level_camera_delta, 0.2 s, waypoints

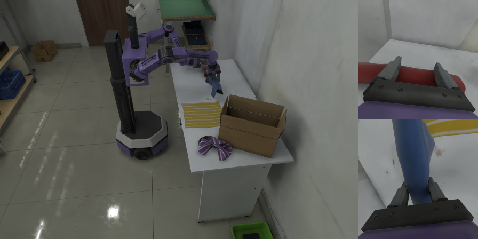R 256 983 1484, 21 98 4, -96 21 -16, 50. L 228 1038 1830, 98 20 5, 5 0 -100, 85. Base. Camera 1102, -1 68 73, 100 1 0

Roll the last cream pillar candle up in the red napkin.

R500499500500500500490 L529506501500500501500 B500500500
